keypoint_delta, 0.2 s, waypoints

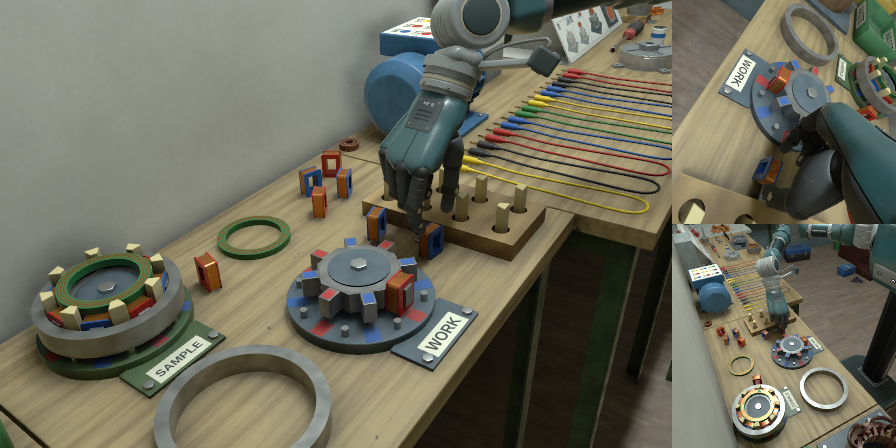R 93 359 610, 9 99 8, -69 11 -71, 23, tips 15 20 124, 15 73 125, 6 43 74, -10 41 66, -21 40 59. Base. Camera 418, -3 51 86, 100 6 0

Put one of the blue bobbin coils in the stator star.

R500510500503499503497500496t500500500i500500500m500500500r500500500l500499501 B500500500
